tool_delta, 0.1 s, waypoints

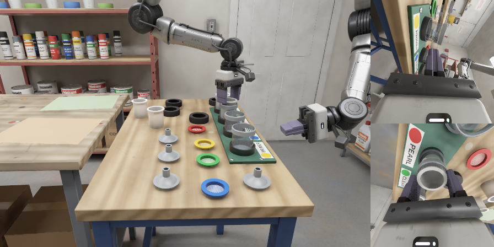R 158 248 865, 0 100 0, -77 0 -64, 60. L 289 278 640, -97 25 -3, -25 -97 -1, 0. Base. Camera 1210, 0 37 93, 100 0 0

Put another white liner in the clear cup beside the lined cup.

R500499507501500500522 L500500500500500500501 B500500500
